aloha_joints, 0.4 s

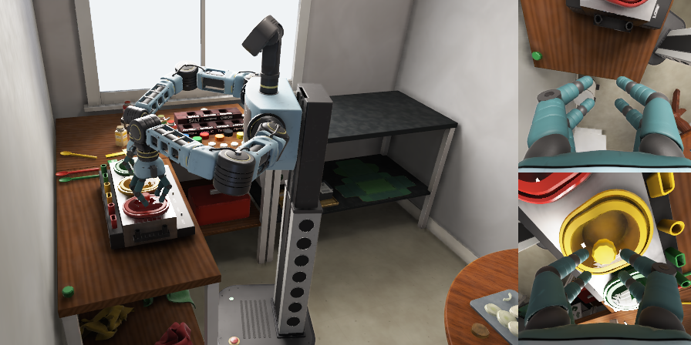R joints 95 24 -107 87 -85 76 -105, 501 -84 160, 0 -2 -100, 97 -24 0, 41, tips 19 -29 131, 19 29 131, -19 28 131, -19 -28 131. L joints 112 69 -103 116 -80 93 -108, 418 281 278, -1 0 -100, -90 -43 1, 31, tips 18 23 131, 19 -24 131, -19 -23 131, -19 23 131. Torso joints 752. Base. Camera 258 1417 1013, -12 -86 -49, -99 10 6
[1.947, 1.205, -1.804, 2.032, -1.395, 1.620, -1.886, 0.27, 0.018, 0.023, 0.131, 0.019, -0.024, 0.131, -0.019, -0.023, 0.131, -0.019, 0.023, 0.131, 1.661, 0.423, -1.870, 1.511, -1.478, 1.332, -1.832, 0.37, 0.019, -0.029, 0.131, 0.019, 0.029, 0.131, -0.019, 0.028, 0.131, -0.019, -0.028, 0.131, 0.752, 0.000, 0.000, 0.000]

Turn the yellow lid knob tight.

[1.947, 1.205, -1.804, 2.032, -1.395, 1.620, -1.886, 0.28, 0.018, 0.023, 0.131, 0.019, -0.024, 0.131, -0.019, -0.023, 0.131, -0.019, 0.023, 0.130, 1.660, 0.423, -1.870, 1.510, -1.481, 1.332, -1.860, 0.34, 0.019, -0.023, 0.131, 0.019, 0.023, 0.131, -0.019, 0.023, 0.131, -0.019, -0.023, 0.131, 0.752, 0.000, 0.000, 0.000]
